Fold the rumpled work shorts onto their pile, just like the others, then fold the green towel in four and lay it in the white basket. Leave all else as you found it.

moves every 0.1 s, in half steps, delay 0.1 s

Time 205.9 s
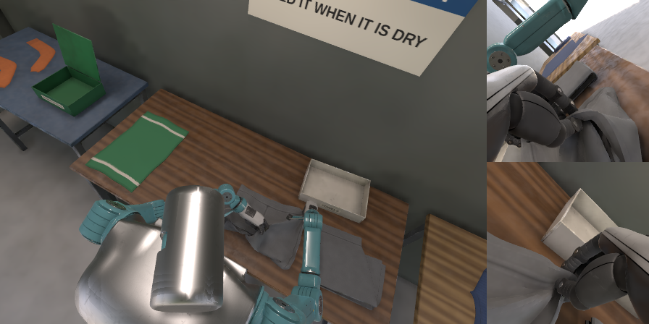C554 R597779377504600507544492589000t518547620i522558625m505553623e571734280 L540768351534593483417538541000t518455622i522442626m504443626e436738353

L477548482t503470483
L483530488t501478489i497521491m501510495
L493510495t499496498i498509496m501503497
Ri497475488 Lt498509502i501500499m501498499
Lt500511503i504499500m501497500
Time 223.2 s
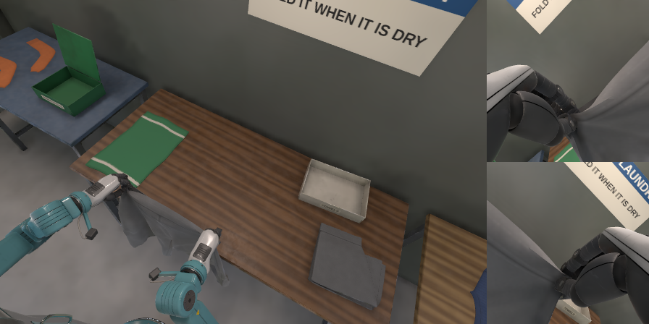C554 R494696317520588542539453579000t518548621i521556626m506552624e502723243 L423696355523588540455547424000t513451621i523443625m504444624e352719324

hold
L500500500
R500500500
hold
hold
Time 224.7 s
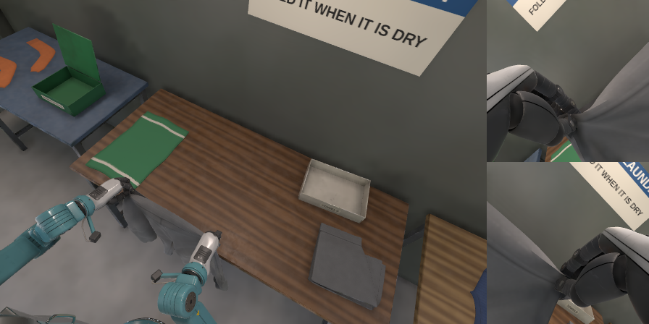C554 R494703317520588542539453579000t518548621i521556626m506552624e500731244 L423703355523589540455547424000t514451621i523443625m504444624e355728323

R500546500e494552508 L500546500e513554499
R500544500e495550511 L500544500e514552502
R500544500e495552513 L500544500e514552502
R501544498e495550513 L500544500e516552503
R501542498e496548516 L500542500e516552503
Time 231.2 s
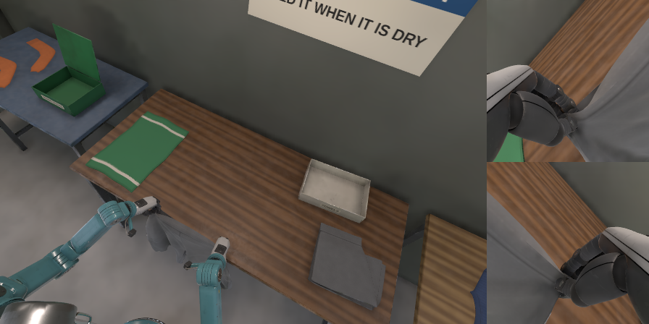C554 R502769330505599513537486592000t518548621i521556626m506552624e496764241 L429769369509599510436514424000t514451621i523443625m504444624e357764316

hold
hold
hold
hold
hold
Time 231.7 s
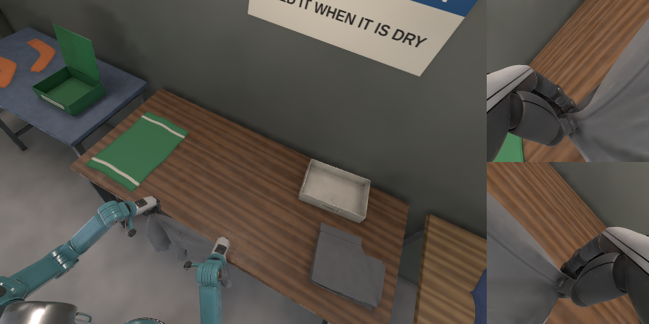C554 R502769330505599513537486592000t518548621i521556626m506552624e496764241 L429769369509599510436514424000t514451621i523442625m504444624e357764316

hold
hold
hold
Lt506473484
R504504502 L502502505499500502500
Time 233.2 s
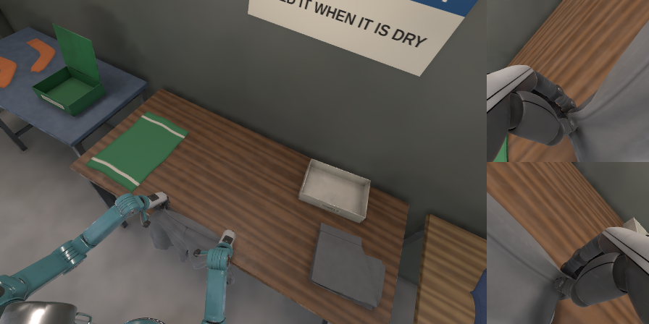C554 R507780341502600505539495592000t518548621i521556626m506552624e495761249 L435780380503600504438505422000t514451621i523442625m504444624e365760319

R527506544497504501500e517462538 L526504546499494502500e522462535
R526504546497502501500e514460539 L523506547499494502500e525462533
R525504548497502501500e513458540 L523506547499496502500e528460531
R528506547497504501500 L525506548497496501500e531456530
R528506547 L525506550497494501500e539454525
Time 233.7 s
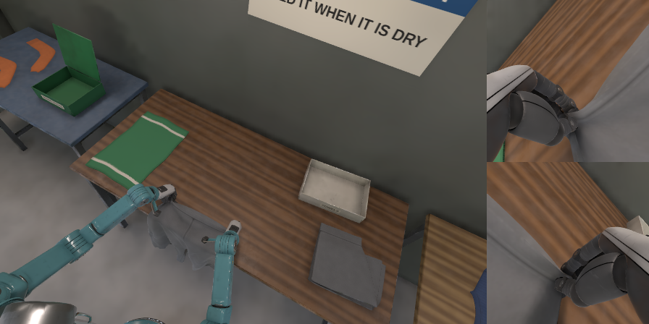C554 R513782352501600501541498591000t518548621i521556626m506552624e499751259 L441782391501600501441502419000t514451621i523442625m504444624e371751327

R522504540497502501500 L520504541499494502500
R512500523 L512500523
hold
R502500501
R503500499 L499500502
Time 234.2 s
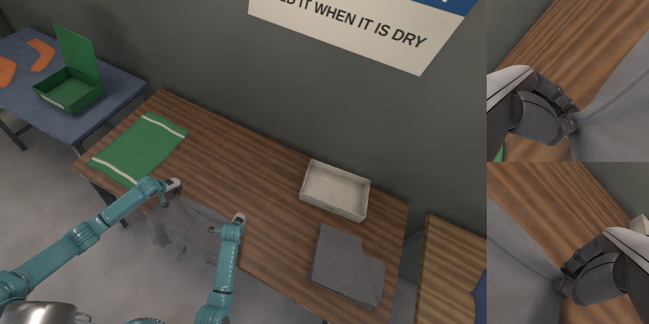C554 R517783360500600499542501591000t518548621i521556626m506552624e497743267 L446783399500600500444500417000t514451621i523442625m504444624e378744331

hold
hold
hold
hold
R502500501
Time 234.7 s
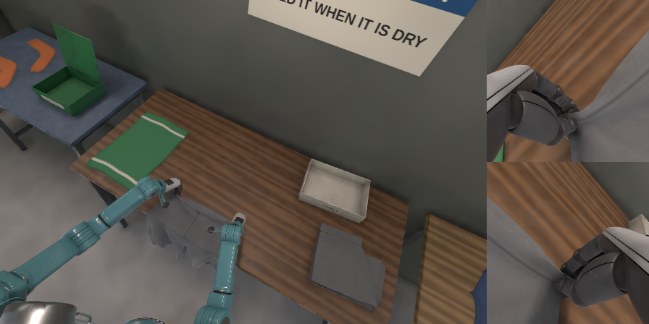C554 R517783360500600500543500591000t518548621i521556626m506552624e497744267 L446784399500600500444500417000t514451621i523442625m504444624e378744331

hold
hold
hold
B501500500
B507500500
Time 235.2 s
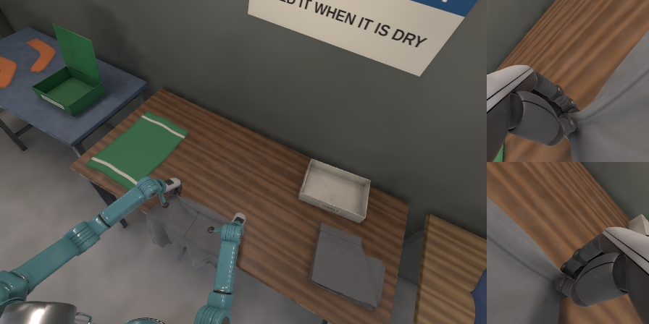C554 R518784360500600500543500591000t518548621i521556626m506552624e497743267 L446784399500600500444500417000t514451621i523442625m504444624e378744331

B517500500
R503502503500500500500 B528500500
B538500500
B547500500
B554499500
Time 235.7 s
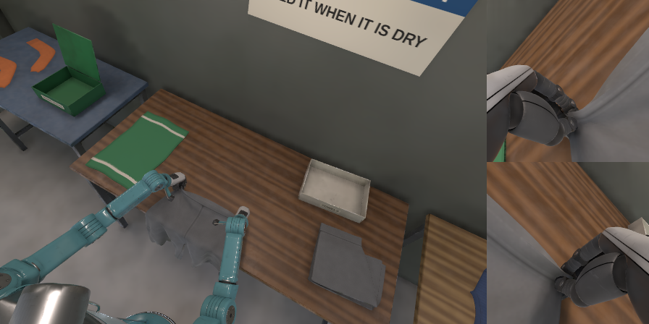C554 R523783370500600500543500591000t518548621i521556626m506552624e503744277 L451783409500600500444500417000t514451621i523442625m504444624e383744341

B560499500
B563500501
R502500501 B565500501
B565500500
B564499500
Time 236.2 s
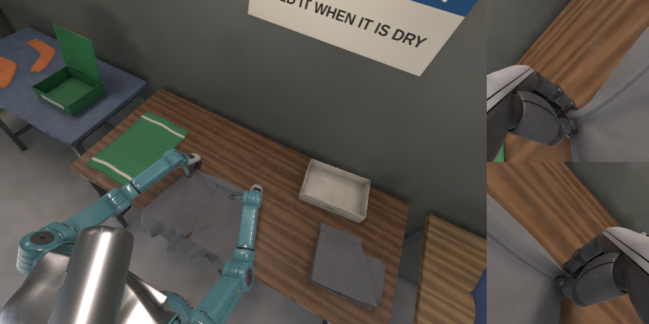C554 R538783399500600500542500591000t518548621i521556626m506552624e518744306 L466784438500600500444500417000t514451621i523442625m504444624e399744370

B560499500
B554500500
B546500500
B538500500
B528500500
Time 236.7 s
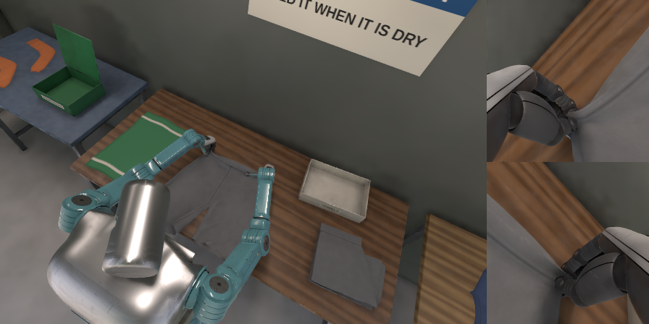C554 R554784427500600500542500591000t518548621i521556626m506553624e534744333 L482784466500600500444500417000t514451621i523442625m504444624e414744397

B517500500
B507500500
L497496497
hold
hold
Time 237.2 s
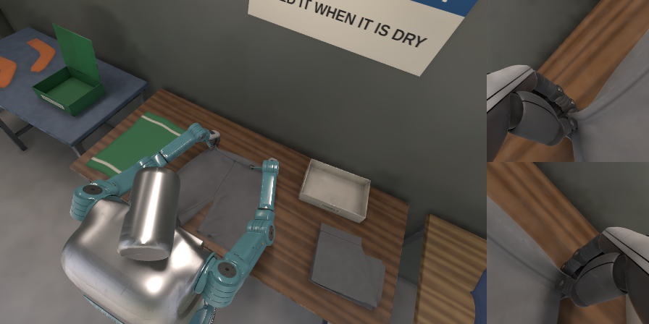C554 R558783434500600500542500591000t518548621i521556626m506553624e538743341 L486783473500600500444500417000t514451621i523442625m504444624e418744405

hold
hold
hold
R503506508 L503506508500498500500
R509512515 L508512517
R511514520 L511514520500498500500
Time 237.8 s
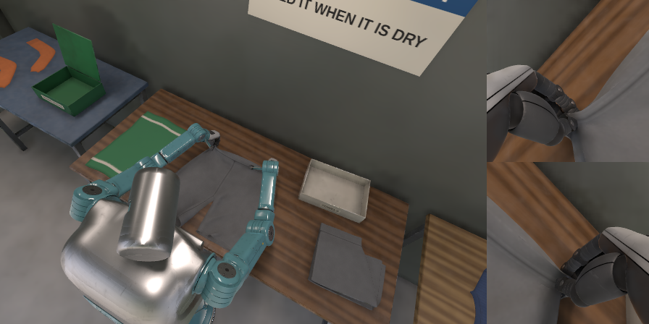C554 R558784435500600500542500591000t518548621i521556626m506553624e537742342 L486784474500600500445500417000t514451621i523442625m504444624e420742405

R509514519 L509512519500496500500
R509512519 L509512519
R508512517 L507512518t506474484
R506508511t501519490i498480491m499494496 L506508511502498501500t505482490i497519491m500508496
R504502506t499502499i499491497m499500499 L502504505t503500499i498508497m500502499
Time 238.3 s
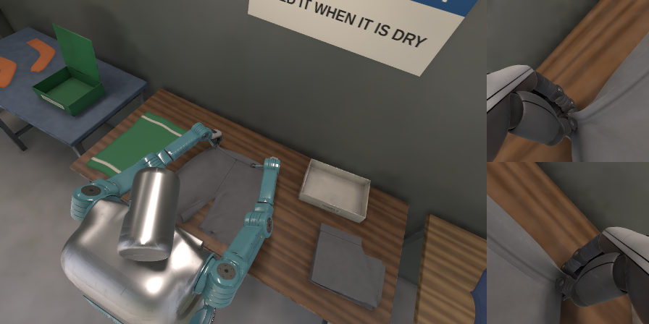C554 R560787440500600500542500591000t518548621i521556626m506553624e535737347 L488787478500600500446500416000t514451621i523442625m504444624e425738406

R503498503t497484503i500505500m499509501 L502498505t501516504i498496500m500494501
R502498505t496488503i497501499m499505501 L504498506500500500500t501514504i497499500m500497501
R505496509t497482503i497506499m499510502 L503496508t501520503i498493500m500492500
R505494509t497489502i499503500m500503501 L506494507t501509501i499496500m500497500
R503490508t498485500i500507500m500507500 L506490507t500508500i500493500m500493500
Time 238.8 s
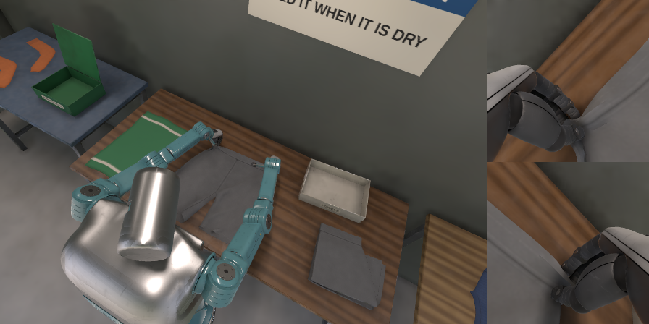C554 R561787441500600500542500591009t516535624i521559625m504559625e534734349 L489788480500600500447500415011t515466624i521440625m504440625e427735406

R503488508t499496500i500502500m500501500 L504488506t500501500i500498500m500498500
R503482508t501496499i500506500m500506499 L503482508t500505500i500494500m500494500
R502476505t501502500i500503500m500503500 L502476505t500502500i500498500m500498500
R500464500t501496500i500508500m500508500 L501466498t500507500i500493500m500493500
R499460493t500494500i500508500m500508500 L498460495t500506500i500494500m500493500
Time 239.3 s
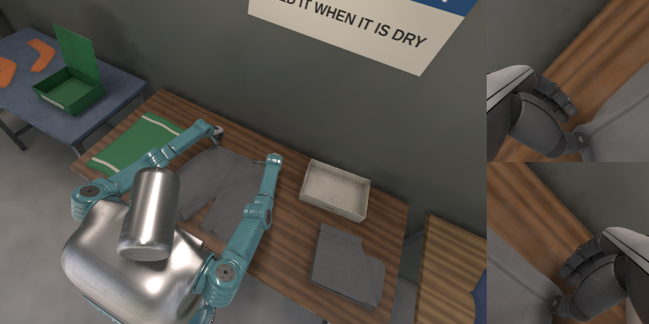C554 R562783443500600500542500591027t515525624i521567625m504567625e534730351 L490784482500600500447500415027t515474624i521432625m504432625e429731407

R497474492 L496472494i500494500m500494500
Rt500497500 Lt500503500
R500500500 L500500500
hold
hold
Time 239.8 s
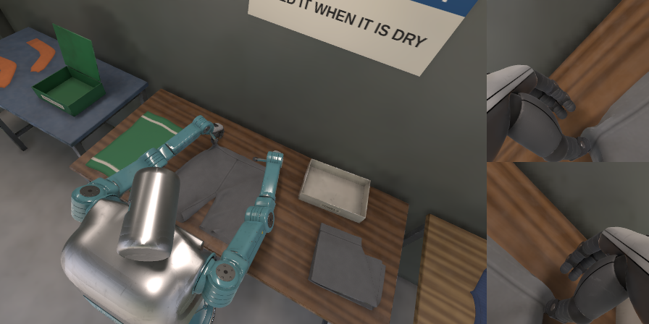C554 R562778442500600500542500591040t515519624i521574625m504574625e536732349 L490778481500600500447500415040t515480624i521426625m504426625e427732408

R488482482500496500500t500495500i500505500m500505500 L488490493500510500500t500505500i500495500m500495500
R477466462500490500500 L474480485500520500500
R472462449500488500500 L465474481500524500500
R472462449500488500500 L465474481500526500500
R474462450500488500500 L467476481498526499500
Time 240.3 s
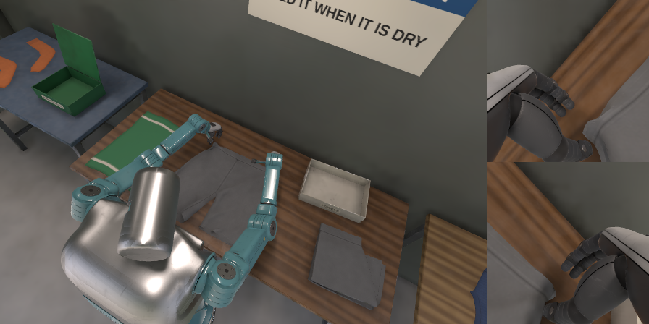C554 R558772436500600500538500593049t515515625i521579625m504579625e539739343 L486774478500600501438501422049t515485624i521421625m504421625e420737408

R474460450499488502500 L467476481498526499500
R472460449497488501500 L467474481499524502500
R474460450497488501500 L467474481499524502500
R474460450499488502500 L467476481498524499500
R475464452499490502500 L468478482498524499500
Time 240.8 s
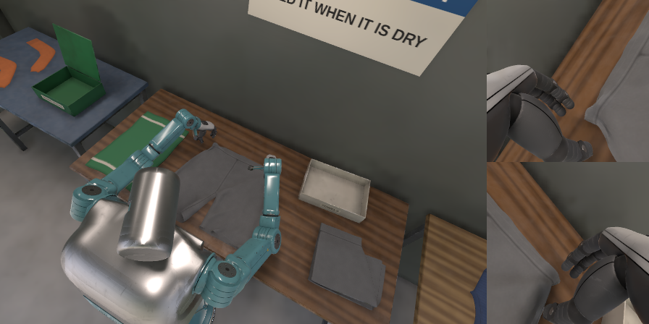C554 R551762423501600501528499596050t515515625i521579625m504579625e544745334 L477768473500600501422500438049t515485624i521421625m504421625e410740410

R485476470498494499500 L481486490
R494492489 L493494497500506500500
hold
R500500500499500502500
hold
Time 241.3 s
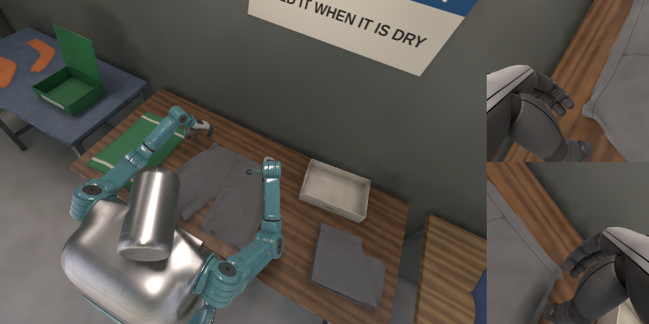C554 R548757416501600500523500597050t515515625i521579625m504579625e546747331 L472765471500600501415501448049t515485624i521421625m504421625e405740410

R500500500
B499503496
B496512485
B493524470
B490535455
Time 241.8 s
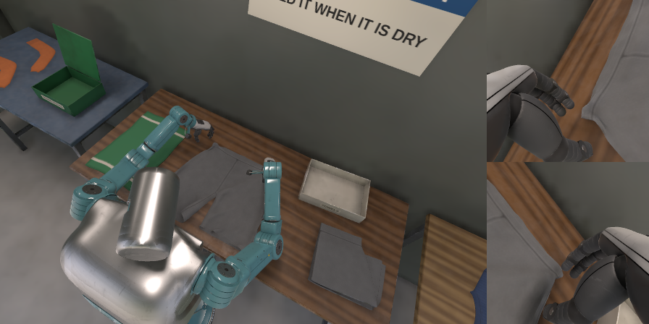C554 R549757414500600500525500597050t515515625i521579625m504579625e544747329 L474765471500600500414500449049t515485624i521421625m504421625e406740411

R497498501 B488545443
B486551435
B486554431
B486554432
B487550437
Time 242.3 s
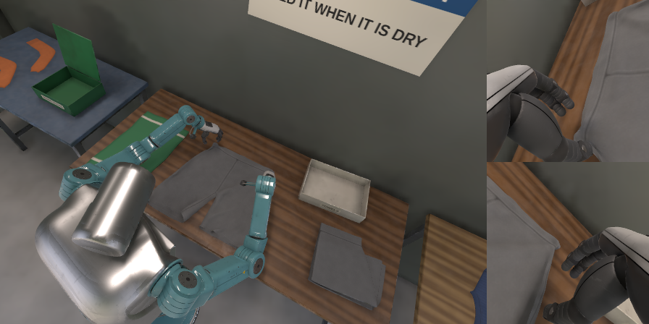C554 R546757395500600500545500589050t515515625i521579625m504579625e524747313 L485764466500600500405500469049t515485624i521421625m504421625e406740423

B489543445
B491534456
B494523470
B497510487
hold
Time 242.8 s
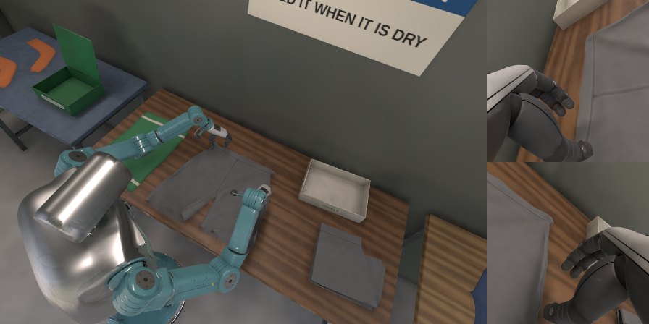C554 R540757380500600500561500579050t515515625i521579625m504579625e503747304 L494765461500600500401500487049t515485624i521421625m504421625e408740434

hold
hold
hold
hold
hold
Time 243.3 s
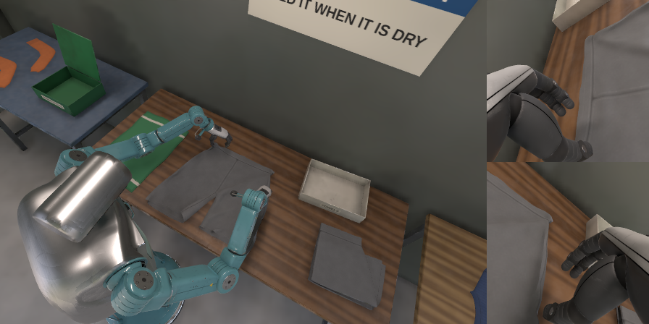C554 R540757380500600500562500579050t515515625i521579625m504579625e503747303 L494765461500600500401500488049t515485624i521421625m504421625e408740434

R468502508500486500500 L497500503500502500500
R436504516500474500500 L495502507500504500500
R422506521500468500500 L492502509500506500500
R422504521500468500500 L492500509500506500500
R422504519500466500500 L492500508500508500500
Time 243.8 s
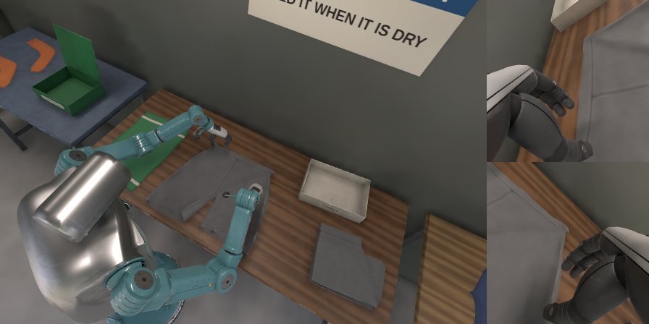C554 R530758382500600500549500587050t515515625i521579625m504579625e501749303 L493765462500600500400500490049t515485624i521421625m504421625e408740435

R422504519499466502500 L492502508502506501500
R422506519499466502500 L492502508502506501500
R422506521500468500500 L494502508500506500500
R422504521500468500500 L493502510500506500500
R422502519499468502500e503494508 L492502509500506500500
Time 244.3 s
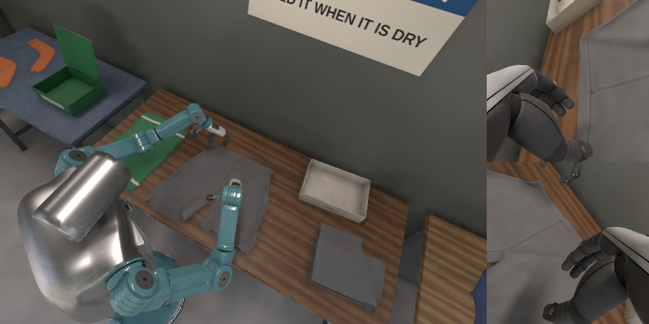C554 R509759387501600500521500598050t515515625i521579625m504579625e497752306 L491765464500600501400500496049t515485624i521421625m504421625e407739436

R422504519499466502500e506490507 L492500508500506500500
R424504520500468500500e505488509 L492500508500506500500
R422504521502468501500e505488513 L492500508500506500500
R423504522502468501500e509484515 L492502509500506500500
R424506520499466502500e507482520 L493502510502506501500
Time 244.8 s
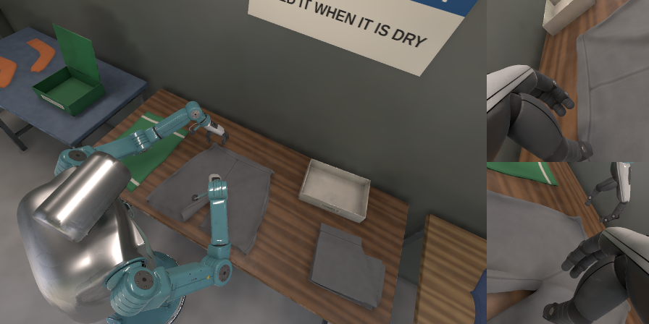C554 R489760392501600500492500600050t515515625i521579625m504579625e497750309 L489765467500600501400500502049t515485624i521421625m504421625e406738437

R422506519499466502500e495488526 L494502508502506501500
R418512515499468502500 L492508509500508500500
R414520509500470500500 L491514511500508500500
R413524506500472500500 L492516514501508498500
R413522506502470501500 L493516512501508498500
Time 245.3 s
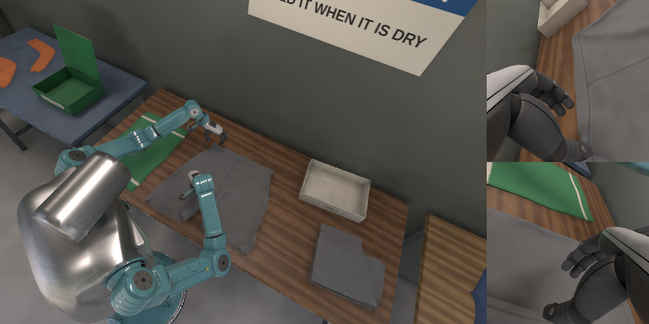C554 R468763396501600500463501593050t515515625i521579625m504579625e495749315 L487767469500600502400500508049t515485624i521421625m504421625e405738438

R413522506501470503500 L493516512502508501500
R413524506499472502500 L493516512502508501500
R412524508500472500500 L493516512500508500500
R412524508500470500500e476498531 L491516511500508500500
R411524505500470500500e492478534 L493516512500506500500
